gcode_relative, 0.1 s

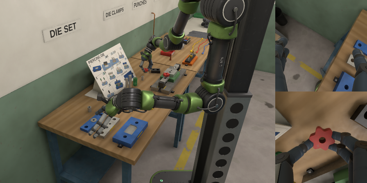R 265 -674 64, 0 0 -100, -84 -54 0, 28, tips 0 -22 144, 12 27 146, -12 19 145. L 540 231 231, 67 0 -74, 0 -100 0, 126, tips 0 75 145, 12 -74 147, -12 -74 147. Base. Camera 399 1057 869, -4 -86 -50, -100 3 3

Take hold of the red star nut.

T1 G91 G1 X-0.5 Y0.5 Z18.4 A-0.1 B0.0 C-0.3 S12.5
T1 M100 (thumb) 0.0 1.0 -1.0
T1 M100 (index) 0.0 -1.0 -0.5
T1 M100 (middle) 0.0 -1.0 -0.5
